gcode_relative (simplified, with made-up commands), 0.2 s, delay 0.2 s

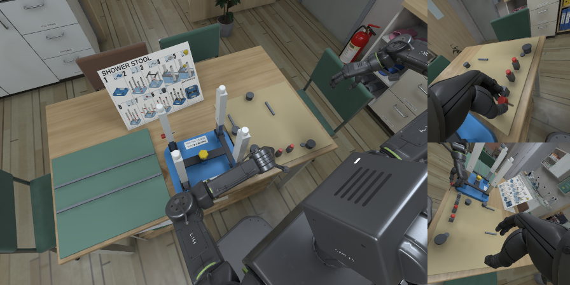R 314 -586 1041, 0 0 -100, 74 67 0, 52, tips 12 7 104, 20 72 106, 5 72 105, -9 34 56, -18 32 50. L 298 -223 856, -22 -6 -97, -57 82 7, 11, tips 13 -25 104, 21 -48 105, 6 -50 105, -8 -34 51, -18 -33 46. Base. Camera 182 183 1683, 35 -31 -88, -63 -77 2

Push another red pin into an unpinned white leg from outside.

T1 G91 G1 X0.0 Y0.0 Z0.0 A0.0 B0.0 C0.0 S51.7
T2 G91 G1 X-9.3 Y40.4 Z-3.1 A-1.6 B7.6 C3.1 S0.0
T2 M100 (ring) -0.9 -0.9 -1.7
T2 M100 (little) -0.1 -1.0 0.1
